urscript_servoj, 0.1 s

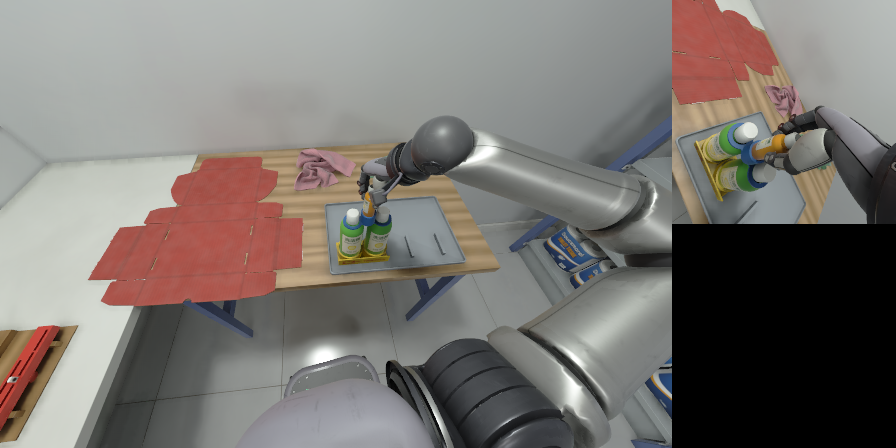R joints 143 74 60 131 -89 -70 44, 415 -163 226, -2 1 -100, 97 25 -2, 19, tips 13 22 105, 20 53 106, 6 53 105, -9 36 47. Torso joints 710. Base. Camera 122 -19 573, 57 -14 -81, -23 -97 0
servoj([2.4940, 1.2971, 1.0546, 2.2924, -1.5559, -1.2249, 0.7636])
rq_move(196)
set_thumb([0.013, 0.022, 0.105])
set_index([0.020, 0.053, 0.106])
set_middle([0.006, 0.053, 0.105])
set_ring([-0.009, 0.036, 0.047])
set_torso([0.710])
set_base([0.000, 0.000, 0.0000])

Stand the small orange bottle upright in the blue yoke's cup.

servoj([2.4840, 1.3061, 1.0420, 2.3073, -1.5792, -1.2125, 0.7726])
rq_move(244)
set_thumb([0.014, 0.032, 0.102])
set_index([0.019, 0.048, 0.104])
set_middle([0.005, 0.048, 0.103])
set_base([0.000, 0.000, 0.0001])
